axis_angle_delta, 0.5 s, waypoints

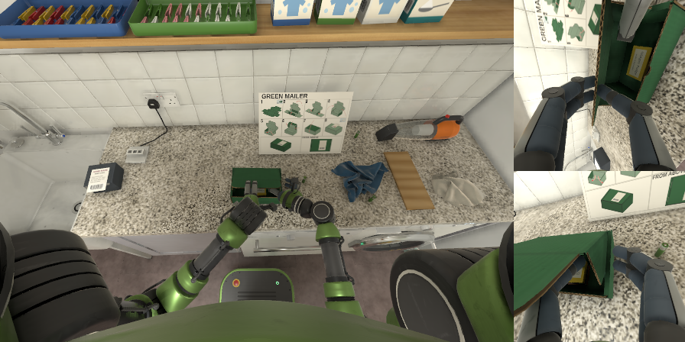R 486 -100 124, 80 20 -56, 13 -98 -16, 39, tips 0 -29 146, 12 27 146, -12 27 146. L 432 18 195, 87 -2 -49, -49 0 -87, 0, tips 0 4 143, 12 -10 146, -12 -11 145. Base. Head 0 60. Camera 99 0 895, 50 0 -87, 0 -100 0

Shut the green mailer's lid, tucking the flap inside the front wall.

right position: 4.2 -6.8 1.9; rotation: -0.39 0.91 0.12 19.5; gripper: 4.4; thumb: 0.0 0.2 -0.1; index: 0.0 0.0 0.0; middle: 0.0 0.1 0.0
left position: -0.2 0.0 0.1; rotation: -0.13 0.99 -0.02 0.6; thumb: 0.0 -1.9 -1.1; index: 0.0 1.8 -0.8; middle: 0.0 1.7 -0.8
base: 0.0 0.0 0.0
